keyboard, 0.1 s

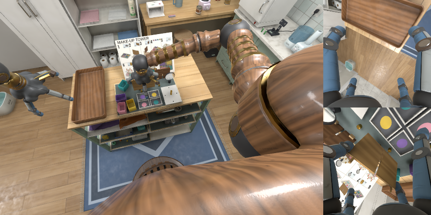R -133 720 614, -10 91 40, -97 0 -24, 154, tips 0 -88 179, 125 0 174, 0 85 179, -122 0 174. L -588 567 398, -19 91 36, 96 26 -15, 195, tips 0 110 179, 110 0 179, 0 -110 179, -110 0 179. Camera 1728, 0 88 48, 100 1 0

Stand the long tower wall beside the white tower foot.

R> d9 s19 x15 index -1 0 0
